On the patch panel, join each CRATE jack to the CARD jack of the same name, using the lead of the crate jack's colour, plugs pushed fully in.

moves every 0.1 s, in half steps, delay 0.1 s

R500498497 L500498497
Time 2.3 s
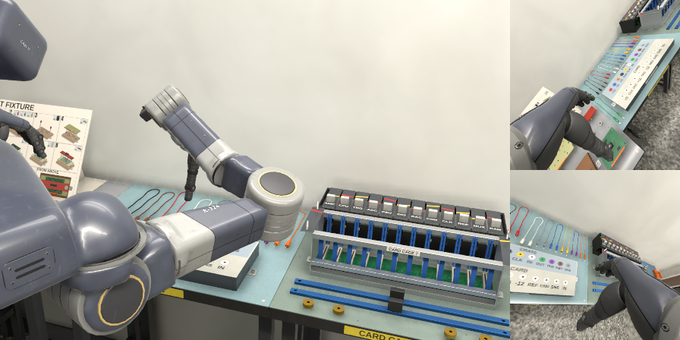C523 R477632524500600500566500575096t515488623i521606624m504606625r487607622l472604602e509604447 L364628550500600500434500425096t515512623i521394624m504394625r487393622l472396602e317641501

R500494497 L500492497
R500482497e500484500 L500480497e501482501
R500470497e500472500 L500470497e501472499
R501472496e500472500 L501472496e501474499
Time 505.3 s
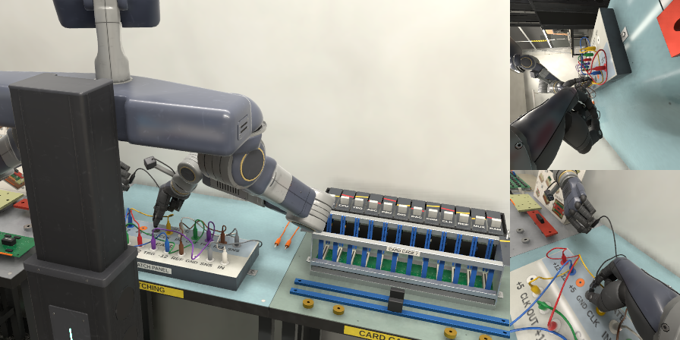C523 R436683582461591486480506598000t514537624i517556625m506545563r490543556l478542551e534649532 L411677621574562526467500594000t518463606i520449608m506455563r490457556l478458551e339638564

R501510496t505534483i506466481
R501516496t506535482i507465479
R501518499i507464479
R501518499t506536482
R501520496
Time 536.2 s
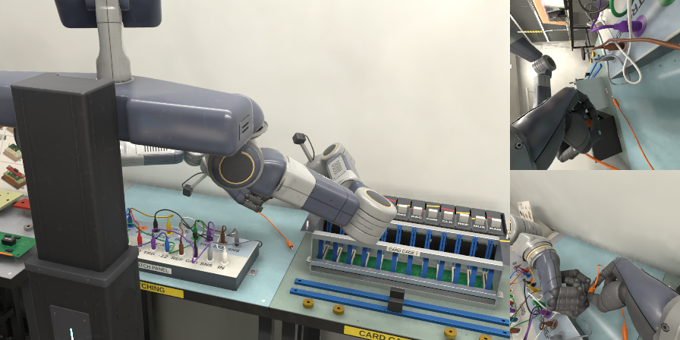C523 R510670591426564480487516598000t515536624i516556625m507544567r490541559l479540554e559635498 L507677589574561527466500594000t518462606i520449608m507456565r490458558l479460553e387642588

Rm500500497r500501498l500501498
hold
hold
Rt503527489i505473487m500501499r500501499l500501499 Lt501498499i500503499
Rt504528488i506472486 Lt500499500i500501500
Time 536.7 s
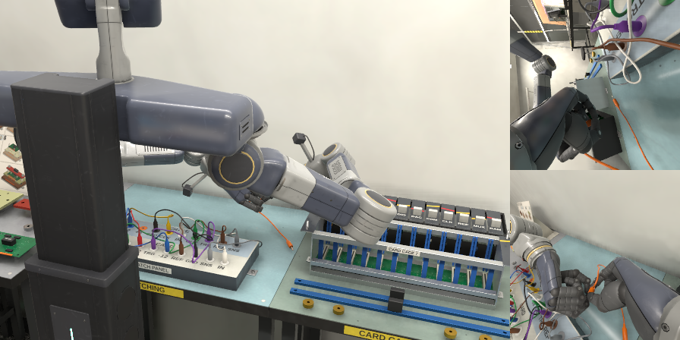C523 R510670591426564480487516598000t515536624i516556625m507544563r490542557l478541552e559635498 L507677589574561527466500594000t518462606i520449608m507456565r490458558l479460553e387642588

Rt504528487 Lt500501500i500499500
Rt504528487i505471485 Lt500502500i500497500
Lt500504500i500496500
Lt500505500i500494500
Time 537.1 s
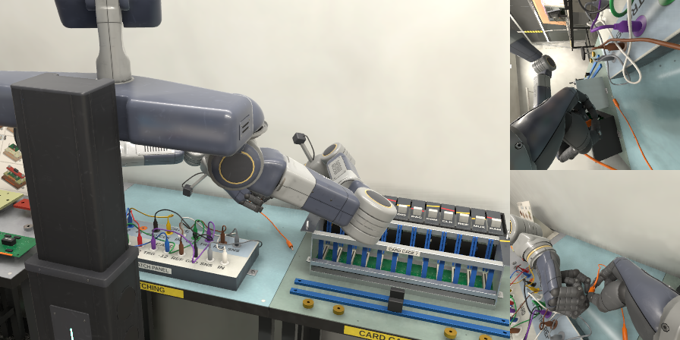C523 R510670591426564480487516598000t514537624i516556625m507545563r490543556l478542551e559635498 L507677589574561527466500594000t518463606i520447608m507456565r490458558l479460553e387642588

Lt500505500i499492500m500501504r500502503l500501502
Lt500502501m500500506
Lm500500506r500503504l500501505
Li499499500m500500505r500500502
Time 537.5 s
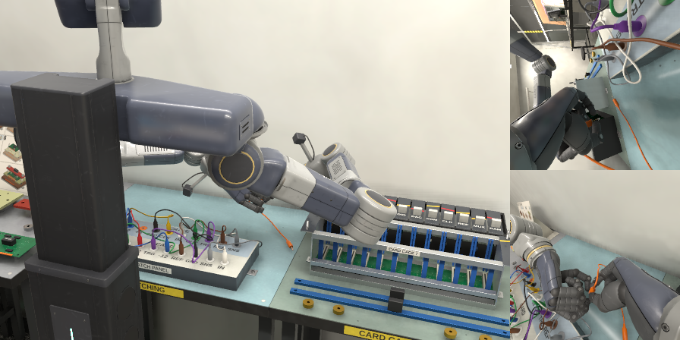C523 R510670591426564480487516598000t511538623i517556626m507545563r490543556l478542551e559635498 L507677589574561527466500594005t518468606i519439608m507456570r490460561l479460554e387642588

Lr500500502l500500504
Lm500500502r500500502
L496496499r500500502
L484488496m500500501r500500502
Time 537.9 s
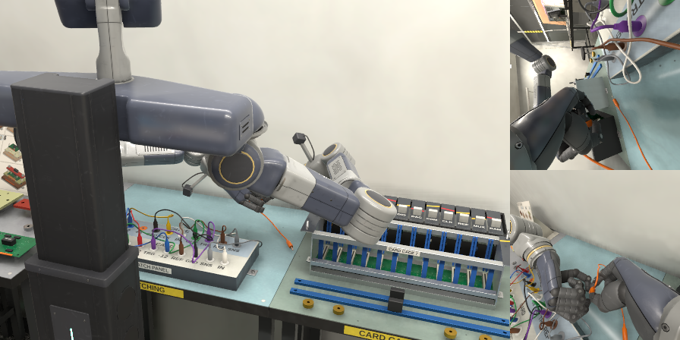C523 R510670591426564480487516598000t511538623i517556626m507545563r490543556l478542551e559635498 L507677589574561527466500594005t518468607i518438608m507457573r490461563l478461559e387642588

L473476490e473488504
L462462484r500499501e462480507
L458454483r500499501
L465458487
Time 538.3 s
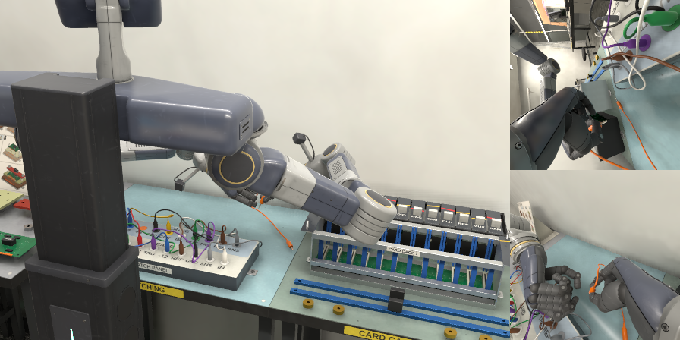C523 R510670591426564480487516598000t511538623i517556626m507545563r490543556l478542551e559635498 L501671587574561527466500594005t518468607i518438608m507457574r490460565l478461559e382639589

L475470491
L487484496
hold
L499500499
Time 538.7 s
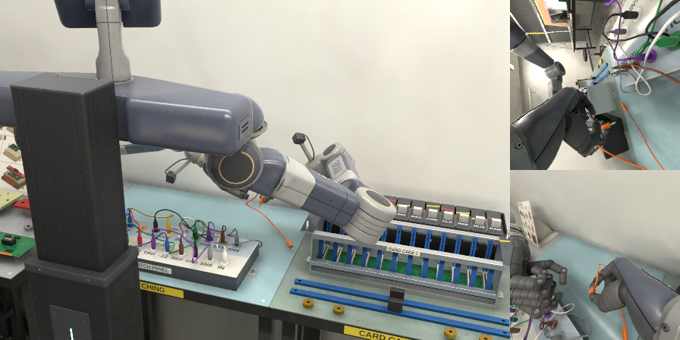C523 R510670591426564480487516598000t511538623i517556626m507545563r490543556l478542551e559635498 L497665586574561527466500594005t518468607i518438608m507457574r490460566l478461559e377637589

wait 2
R500498497
R513492493501498496500 L503500497499496504500
R530484490501496490500 L508504497494492508500
R551476486503494483500e516466496 L517508497491486514500
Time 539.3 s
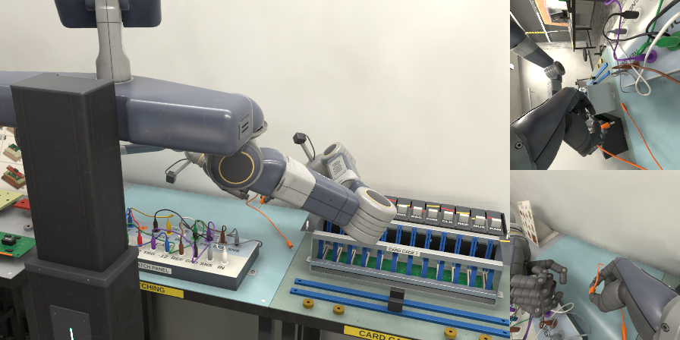C523 R511669590427565479486515598000t511538623i517556626m507545563r490543556l478542551e559635497 L497666586573562527465500594005t518468607i518438608m507457574r490460566l478461559e377636590

R567470482504492479500e518458490 L523512497489482520500
R576466478506490477500e517456489 L525512494487480524500
R578466476504490476500e516456490 L525512494487478524500
R578464476504490476500e514456492 L527512496486478523500e551458517
